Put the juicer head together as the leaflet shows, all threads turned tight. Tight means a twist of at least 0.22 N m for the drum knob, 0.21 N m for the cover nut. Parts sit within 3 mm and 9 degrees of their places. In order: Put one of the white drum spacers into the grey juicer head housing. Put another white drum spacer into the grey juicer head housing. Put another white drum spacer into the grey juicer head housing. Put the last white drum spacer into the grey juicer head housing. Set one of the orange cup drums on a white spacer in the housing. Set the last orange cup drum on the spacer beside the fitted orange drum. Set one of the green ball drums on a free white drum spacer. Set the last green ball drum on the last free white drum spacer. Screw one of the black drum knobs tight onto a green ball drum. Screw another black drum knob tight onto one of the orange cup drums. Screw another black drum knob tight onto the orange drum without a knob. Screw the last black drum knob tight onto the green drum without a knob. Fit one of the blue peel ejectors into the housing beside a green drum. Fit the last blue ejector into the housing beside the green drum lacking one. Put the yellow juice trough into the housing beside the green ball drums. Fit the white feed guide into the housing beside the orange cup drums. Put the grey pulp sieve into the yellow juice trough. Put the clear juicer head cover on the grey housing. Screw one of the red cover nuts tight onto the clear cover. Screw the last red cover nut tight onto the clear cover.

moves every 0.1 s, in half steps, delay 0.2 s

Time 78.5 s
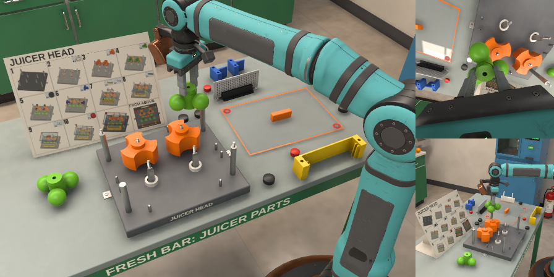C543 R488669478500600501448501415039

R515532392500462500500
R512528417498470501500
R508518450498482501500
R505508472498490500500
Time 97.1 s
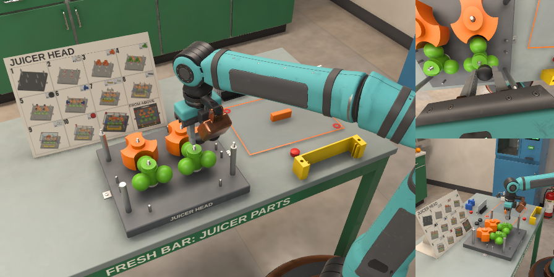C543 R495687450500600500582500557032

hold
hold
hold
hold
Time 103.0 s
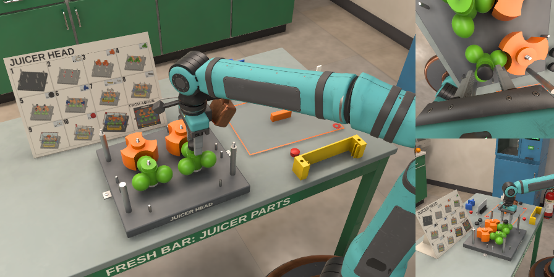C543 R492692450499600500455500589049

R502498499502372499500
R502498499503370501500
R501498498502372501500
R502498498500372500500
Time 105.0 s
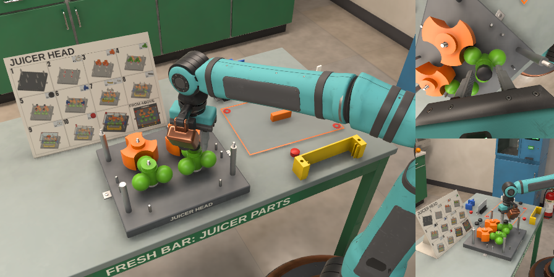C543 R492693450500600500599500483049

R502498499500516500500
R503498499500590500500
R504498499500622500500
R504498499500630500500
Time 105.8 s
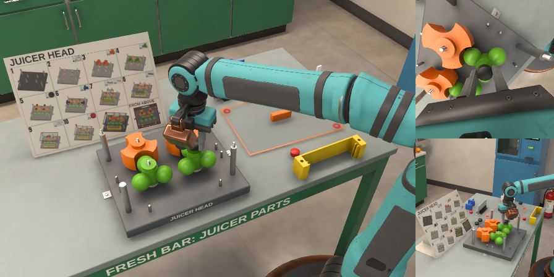C543 R492692450500600500589501454033

R504498498500630500500
R505498498500630500500
R504498499498630499500
R504498498498632500500
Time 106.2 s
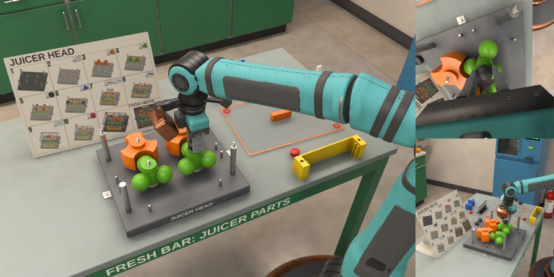C543 R492692450499600500528500404033

R504498498498632500500
R504498499498632501500
R503498498498630501500
R504498499499630501500
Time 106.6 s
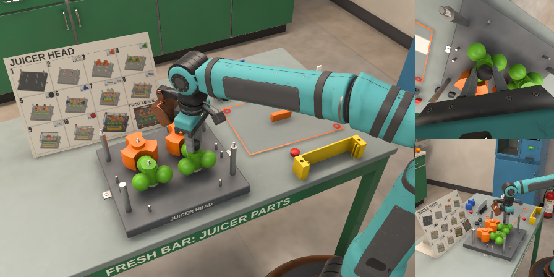C543 R492692450500600500449500414033

R504498498499630502500
R503498497499630502500
R504498499500632500500
R504498498498632500500
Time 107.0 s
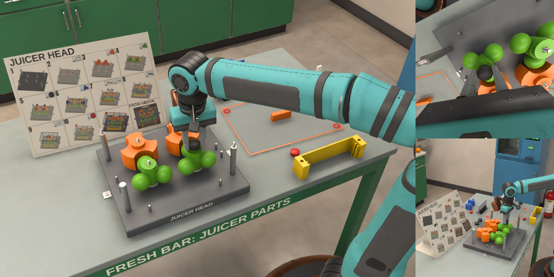C543 R492693450500600500402500478033

R504498497498632500500
R504498498498630501500
R503498498500630500500
R504498499500630500500
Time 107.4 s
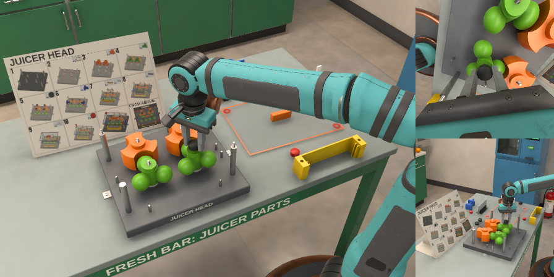C543 R492693450500600500417499556033

R504498498500630500500
R503498499500618500500
R504498499498578500500
hold
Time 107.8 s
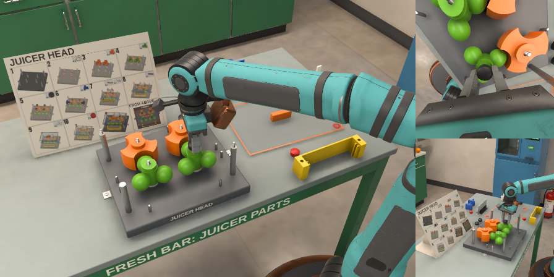C543 R492693450500600501484499599033

hold
hold
R502498500500500500500
hold
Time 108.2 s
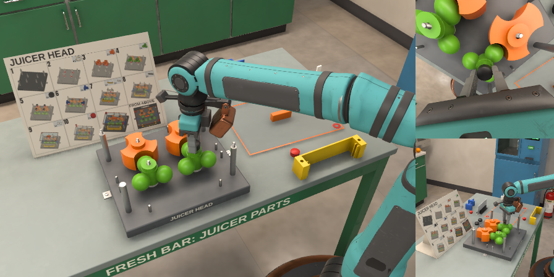C543 R492693450500600500517500598033

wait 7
R502498500500456500516
R504498499500410500500
R504498498500378500500
R502498496500372500500
R502498499500372500500
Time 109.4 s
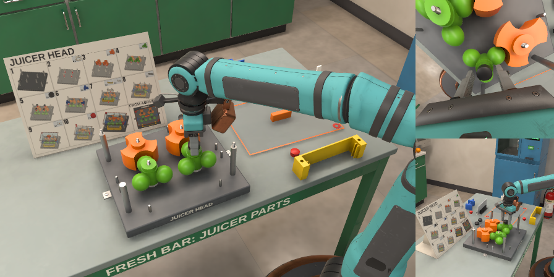C543 R492693450500600500484500599049

R503498499502372501500
R503498500502372501500
R502498499501370502500
R502498499500370500500
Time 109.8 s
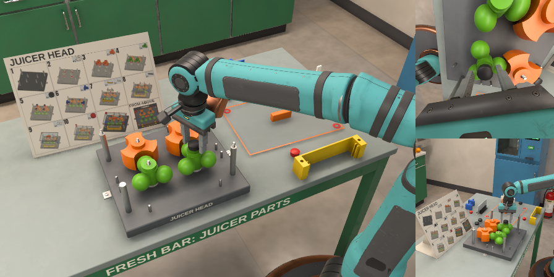C543 R492693450500600500417500556049

R501498498500372500500
R502496498502372500500
R502496498502372500500
R503498499502372501500
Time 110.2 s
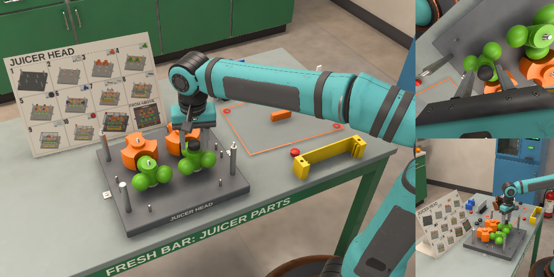C543 R492693450500600500402500478049

R501498498500372500500
R501498499500372500500
R502498499500370500500
R502498499500370500500
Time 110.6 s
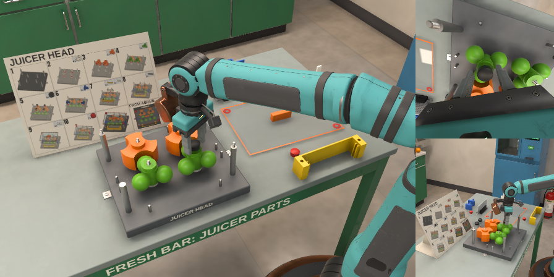C543 R492693450500600500449500414049

R502498500500372500500
R502498500500372500500
R502498500500372500500
R503498499500372500500
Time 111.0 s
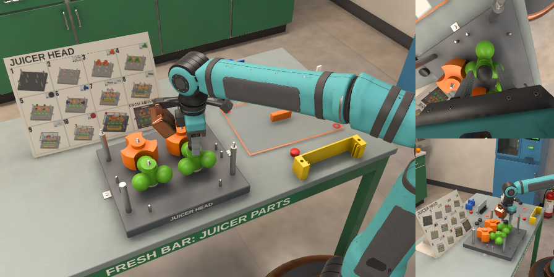C543 R492693450500600500528500404049

R501498498500372500500
R501498499500372500500
R502498499500370500500
R502498499500370500500
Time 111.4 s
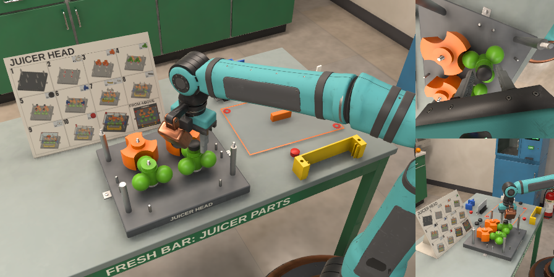C543 R492693450500600500589500454049

R502498500502372500478
R502498500502428500500
R502496499500516500500
R503496499498590499500
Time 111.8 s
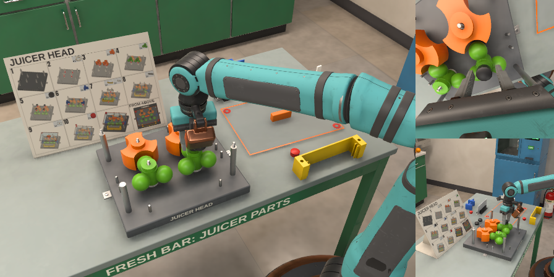C543 R492693450499600500595501532037

R503496499498622499500
R504498499500630500500
R504498500500630500500
R504498499500630500500
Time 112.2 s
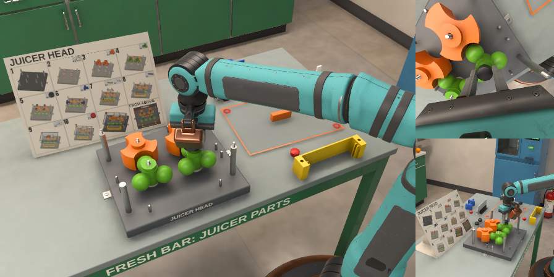C543 R492693450500600500598500483033

R504498500500630500500
R504498499500630500500
R504498498500630500500
R505498498500630500500
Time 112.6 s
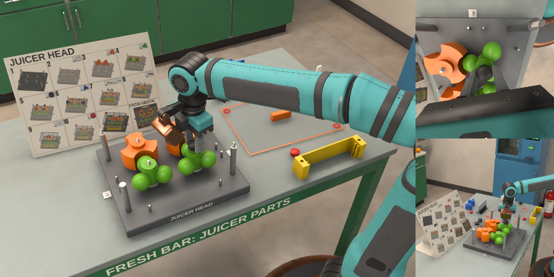C543 R492693450500600500555500416033

R504498499498630501500
R504498498498630500500
R506498497498628500500
R506496498500628500500
